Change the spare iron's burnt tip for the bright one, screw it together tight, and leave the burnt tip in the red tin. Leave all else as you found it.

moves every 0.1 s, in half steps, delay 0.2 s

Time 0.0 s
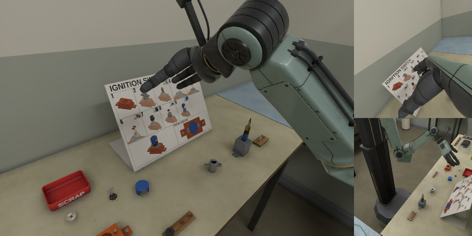C532 R495544363428563528542508590115t519487648i527625649m505626650r484626645e597555299

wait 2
Ri501500500m501500500r500488501
Ri502500500m502500500r500451492
Ri503500500m502500500r502430465
Rm502500500r503443438
Rr503475446
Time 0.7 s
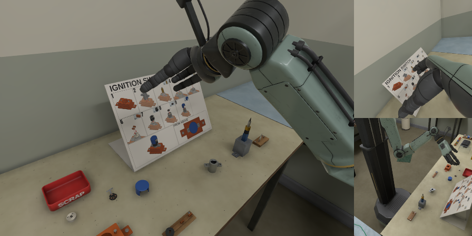C532 R495544363428563528542508590115t519487648i529625649m507626650r483589642e597555299

hold
Rr500500492
hold
B495500500
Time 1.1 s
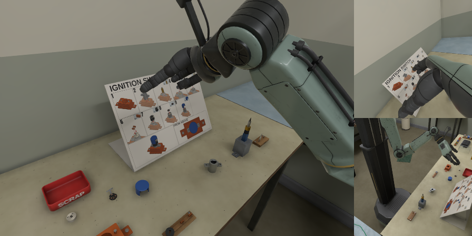C532 R495544363428563528542508590115t519487647i530625649m508626650r486549581e597555299

B483500500
B470500500
B461500500
B458500500
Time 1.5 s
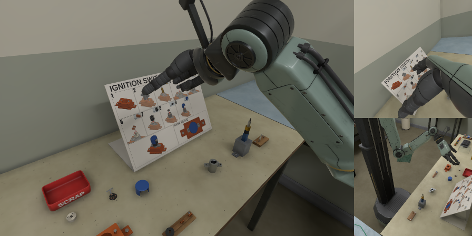C532 R498545360428563528542508590115t519487647i530625649m508626650r486549580e599555297

B464500500
B477500500
hold
hold
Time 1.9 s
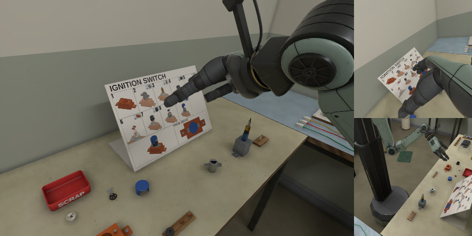C532 R510543346427562529542507590115t519487647i530625649m508626650r486549580e610555284

hold
hold
hold
hold
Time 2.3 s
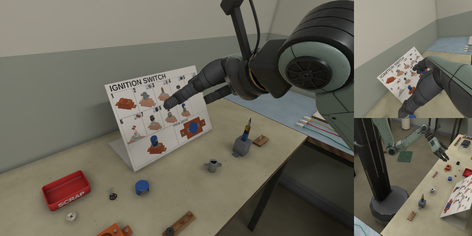C532 R509544347428563528542508590115t519487647i530625649m508626650r486549580e611555283

hold
hold
hold
hold
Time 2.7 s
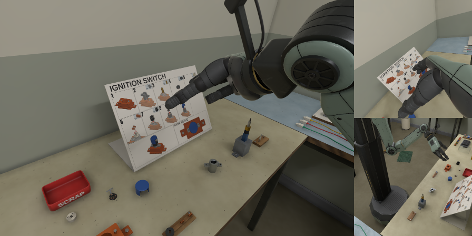C532 R510544346428563528542508590115t519487647i530625649m508626650r486549580e611555282

R514504504499504498500t500502501i500495501m500498500
R527512513497508497500t500506501i500492501m500494500
R538518523496512495500t500509501i500490500m500491500
R544520525496516493500t500511501i500490500m500490500
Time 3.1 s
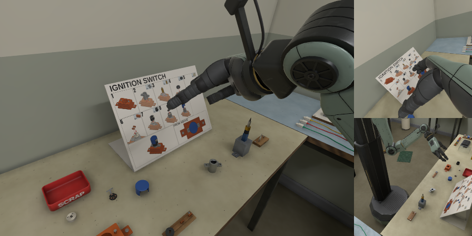C532 R512545347429564530544508589115t519488648i530621650m508624650r486549580e612555282

R547520526495516491500t500509501i500490500m500490500
R549522526495516491500t500506500i500490500m500489500
R551524527493518491500t500503498i500490500m500489500
R552524529493518491500t500502498i500490500m500489500
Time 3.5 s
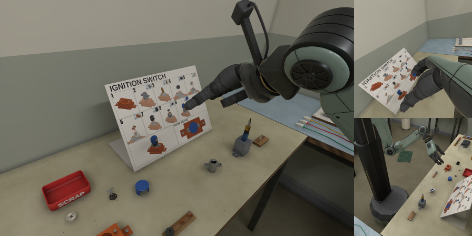C532 R522549353436568535554508584089t520501651i530608650m508611650r486549580e614555283

R552524529495518491500t500506500i500489500m500490500
R552524531495518491500t500509500i500489500m500490500
R552524531493518491500t500510500i500489500m500489500
R552522529493518491500t500511500i500490500m500489500
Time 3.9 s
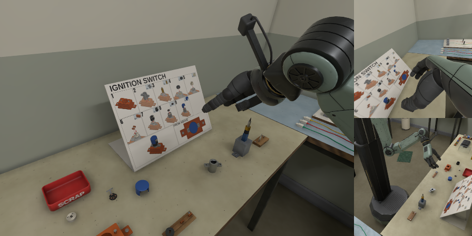C532 R534555359445574540565508575070t520506649i530594650m508597650r486549580e617556283

R552522529493518491500t500511500i500495500m500490500
R552524531493520491500t500511500i500496500m500495500
R552524529494520493500t500511500m500497500
R552524529494518493500t500504499i500496499m500497499
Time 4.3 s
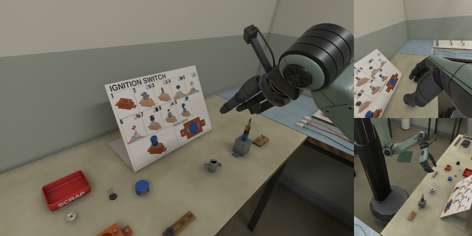C532 R546561366455579542575508566045t520520649i530583650m508584650r486549580e618556283

R552524531493518491500t501520495i499489497m500489496r500500497
R552524531493518491500t500501500i500501500m500499500r500499500
R552524529494518493500t500501501i500502501m500501501r500500501
R550522530492518494500t499494502i501506501m500506502
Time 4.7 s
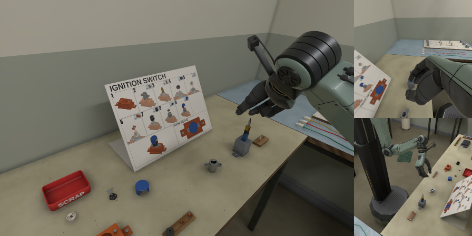C532 R558566373465583544584507554021t520535646i530575648m508576648r486549578e619556284

R547522528492518494500
R545520527494516493500
R539518522496514493500
R532514518496512495500
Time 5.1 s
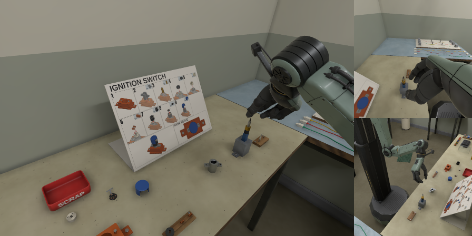C532 R570572379474587543591506542032t520530648i531581650m508582650r486548580e618556287

R525510514497510497500
R518508512497508497500
hold
R502502501
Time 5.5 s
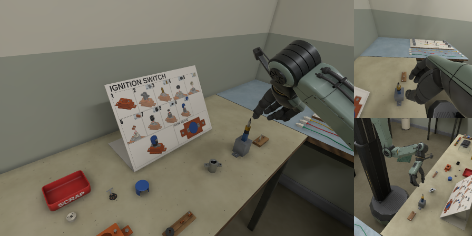C532 R577575383481589542594504534032t519530649i531581650m508582650r486548580e618555288

hold
hold
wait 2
Re503492497
Re505482495
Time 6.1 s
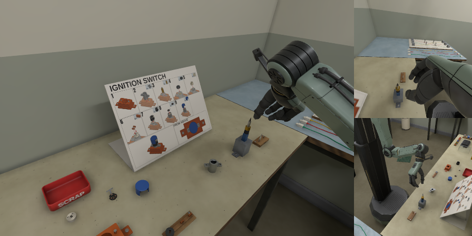C532 R577575384482589542594504533032t519530649i531581650m508582650r486548580e617555289

R500502500e507474494
R500502500e508470492
Re508466492
Re509466493
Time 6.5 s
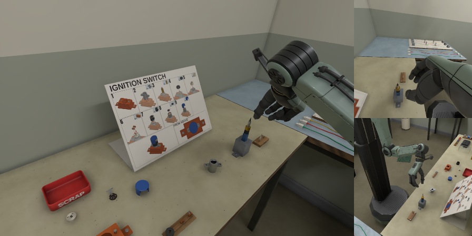C532 R577575384482589542594504533032t519530649i531581650m508582650r486548580e618552288

R500500500e507470494
Re505476495
R499498498e503482497
hold
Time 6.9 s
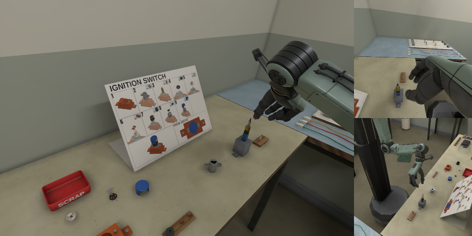C532 R577575384482589542594504533032t519530649i531581650m508582650r486548580e619545287

hold
hold
hold
R497504518491502498500t500501500m500499500
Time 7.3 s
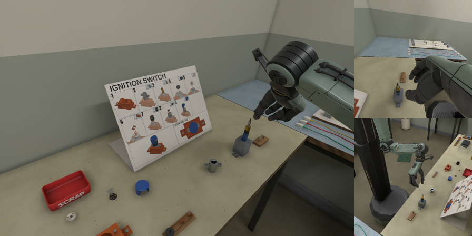C532 R577575383482589542594504533032t519530649i531581650m508582650r486548580e620542286

R493512535484506494500t500503500i500497500m500497500
R489518551476508488500t501511498m500496499r500500498
R485522558471510485500t500501500i500501500m500499500r500500499
R487526556470512488500t500501500i499500500m500499500
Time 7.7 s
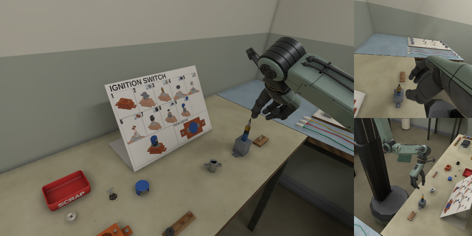C532 R577577388486593535595503530028t520532648i531580650m508580650r486548580e616541291

R492532544471514492500t501512497i499493499m500493498r500500499
R495538526476518494500t500499500i500498500m500500501r500500501
R498544515478522496500t499495501m500502501
R498544509481524497500i501503501
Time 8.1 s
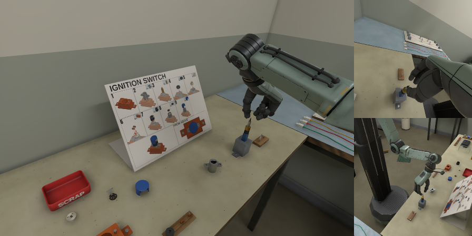C532 R575584398496599514598501520015t520542647i530576649m508575648r486548578e602534311

R499542504485522498500
R498534501491518498500
R500524500496516499500
R502514499500532500500
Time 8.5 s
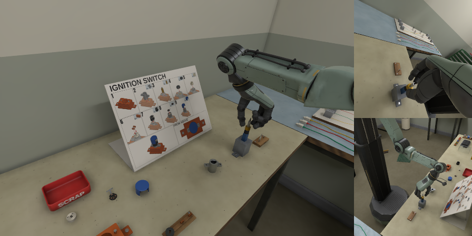C532 R574594399500600501600500502026t519534648i531579650m508579650r486548580e595526324

R500504500501554502500
R499498502501562502500
R501498502498556501500
R501500502498548501500
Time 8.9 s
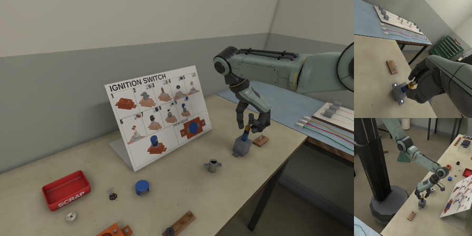C532 R574597399499600501596501472026t519533648i531579650m508579650r486548580e591519333

R500498500498544501500
R502496499498532501500
R500498500500514500500
R500500500
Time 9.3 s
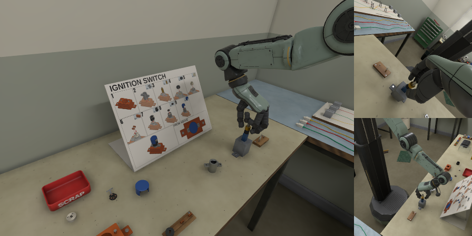C532 R574597399500600500580500440026t519533648i531579650m508579650r486548580e587505346

hold
hold
hold
hold
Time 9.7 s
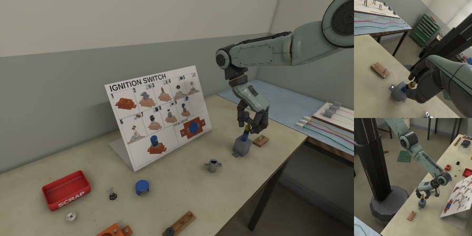C532 R574597399500600500578500437026t519533648i531579650m508579650r486548580e587503348

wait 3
R499500498t500503500i500496500m500497500
Rt500505500i500495500m500495500
Ri500494500m500495500
R500500500500502500500t500504500i500494500m500495500
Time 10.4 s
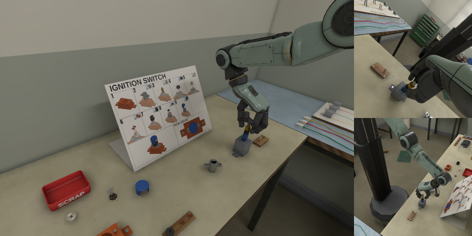C532 R574597399500600500578500437023t519535649i531576650m508577650r486548580e587503348

Rt500504500i500494500m500495500
Rt500504500i500494500m500495500
R500500500t500499500i500499500m500494500
R500500500500496500500t501510497i498494498m500495498r500500499
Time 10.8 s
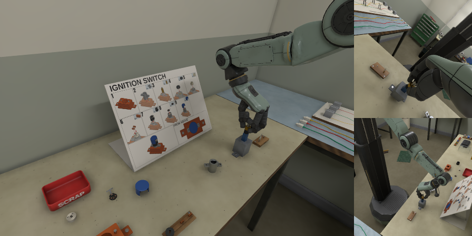C532 R574597399500600500577500436012t519539649i531570651m508571650r486548580e587503348

R498500501500482500500t503522493i497490496m499491495r500500496
R498502501500466500500t503527490i497487495m499490494
R499500498500458500500t502520493i498489496m500492496r500500496
R499500498500458500500t502522492i498487495m500491495r500500497
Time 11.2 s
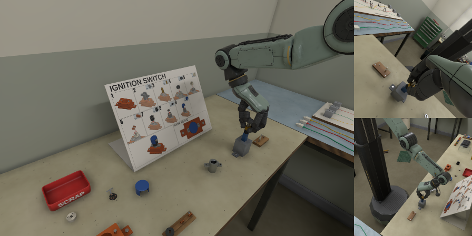C532 R574597399500600500583500444008t520541648i531569650m507569650r486549577e587505346

R499500498500454500500t501525490i497485494m500489494r500500497
R500500500502442499500t500527489i497485493m499488493r500501497
R500500500502432499500t499526489r500501497
R499498498502426499500m500489495r500501497
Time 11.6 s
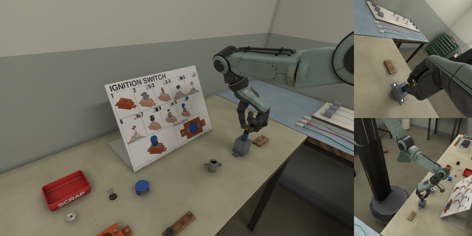C532 R574597399500600499597500476006t523543648i531569650m508568649r487549573e590516336

R501498498502422499500t496525490r500501497
R502500499502418501500t494524490i496484494m501491496
R501500502501416502500t493524490m500493496r500501498
R501498502500414500500
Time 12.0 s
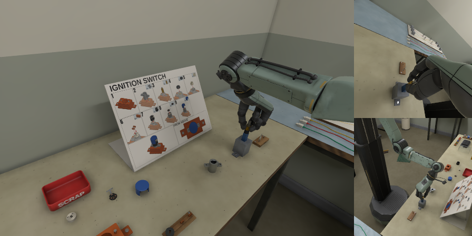C532 R574597399500600499594500533004t526544647i532570650m507565648r486550569e597529319

R501500502502418499500t491520492i496483494m500496498r500501499
R502500499502424501500t492517494i497486495m501496498
R502500499501428502500t496522491i496486494m501492496
R502500499501434502500t499525490i496485494m500488494
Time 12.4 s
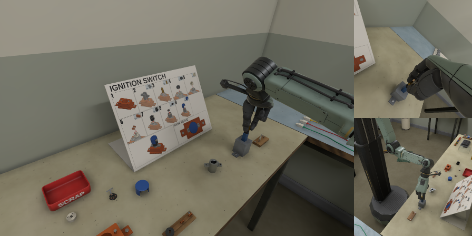C532 R574597399500600499556500583005t520544648i532568650m507568649r486551567e610538303

R502500499501438502500t501525490i496486494
R502502499501442502500
R502500499501444502500t502524490
R502500501501446502500
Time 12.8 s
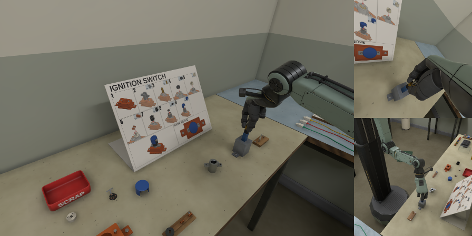C532 R574597399500600500509500600005t517544647i531567650m507569649r486552567e618541294

R501502502501446502500
R501502502499448502500
R501502502498448501500
R501502502498446501500
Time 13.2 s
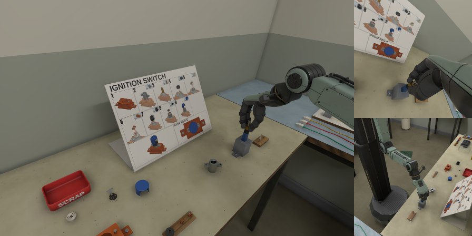C532 R575597398500600501468499595005t517544647i531567650m506569649r486552567e622542292

R501502502499448502500
R501500502499448502500
R499500502498444501500
R499502502498438501500
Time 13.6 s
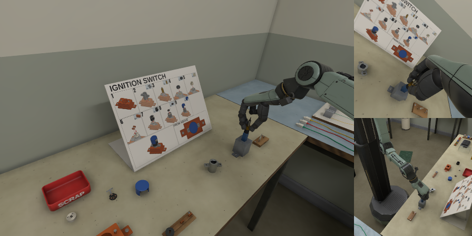C532 R575597399500600501433499574005t517544647i531567650m506569649r486552567e623541296

R499500502496434501500
R498500501496432501500t503524490i496485494
R498502501498426501500
R498500501498422501500
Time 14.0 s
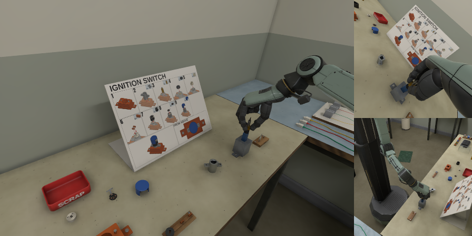C532 R575597399500600501406500535005t517544647i531567650m506569649r486552567e622539306

R499500502496420499500
R499500502496416499500
R498498501496418499500
R498498501498424499500
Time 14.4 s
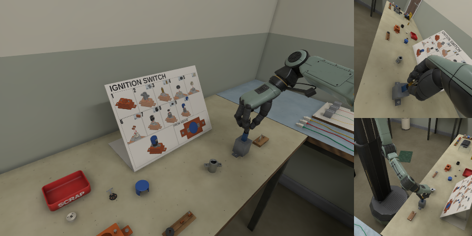C532 R575597399500600501403500476005t518544647i531568650m506569649r486552567e620532324

R498498501498428499500
R498498499498438499500
R498498499498450499500
R498498499498456499500
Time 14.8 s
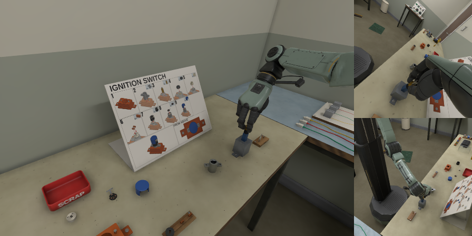C532 R575597399499600501431501428005t518544647i531568650m506569649r486552567e613519342

R498498499498456499500
R498498499498460499500
R499498498498478499500t503524491i496483493
hold
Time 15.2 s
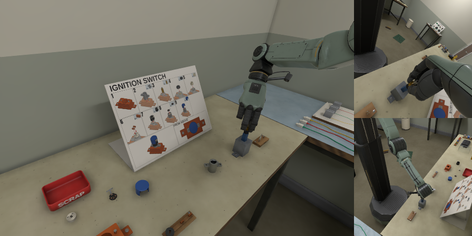C532 R575597400499600501460500408005t518544647i531568650m506569649r486552567e606507353

hold
hold
R499498498
Rt503522492i496485494m500489495
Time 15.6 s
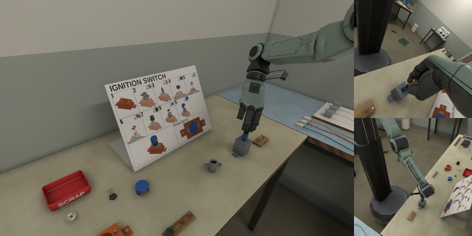C532 R575597399500600500465500406005t518544647i531568650m506569649r486552567e604502356

Rt501510497i498493498m501495498
Rt500500499i500501500m500501500
R499498498500502500500t500500499
R499500498500504500500t500500499m500501500
R500500500500506500500t500501500i500500499m500501500
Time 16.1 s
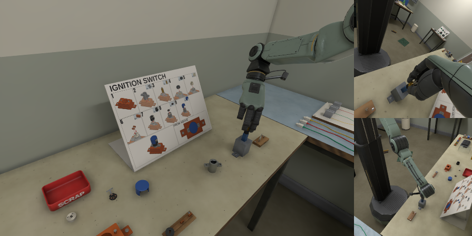C532 R575597399500600500465500406007t518542648i532569650m507569649r486552567e604502356

R500500500500508500500t500499500i500501500m500502500
R500500500500522500500t500495501i499506500m500506500r500499502
R500500500500540500500t501494501i499508500m501507500r500498506
R501500498500550500500t501496501m501504501r500497508
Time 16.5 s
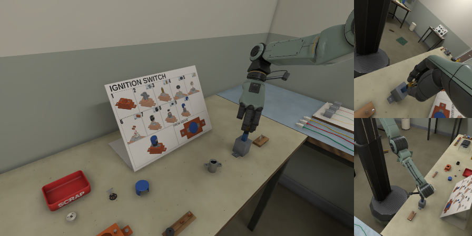C532 R575597399500600500461500408011t518540648i532570650m506571649r486552567e605505355

R501500498500552500500i500502500m501501500r500498508
R502502499502558499500r500499506
R502502499502568499500m501500500
R499502498501574502500
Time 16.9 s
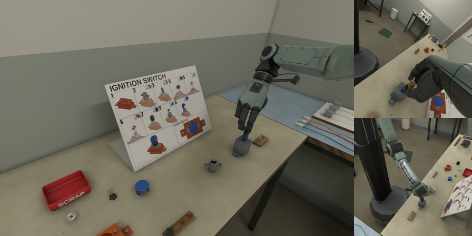C532 R575596399500600500432500427023t519535649i531578650m507577650r486548576e612516345

R499500498500578500500r500500501
R499500498502582499500
R499502498502582499500
R499502498502578499500
